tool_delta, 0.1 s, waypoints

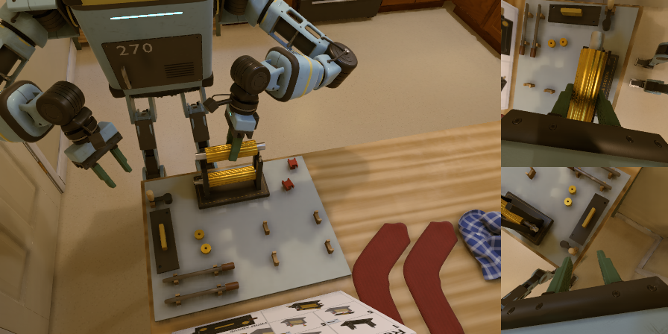R -289 692 478, 37 90 -22, -52 0 -86, 44. L -19 692 563, -20 93 -32, -23 28 93, 38. Base. Camera 872, 4 80 60, 100 -4 0

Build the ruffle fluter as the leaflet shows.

R500500500 L496502512500500500462 B500499500
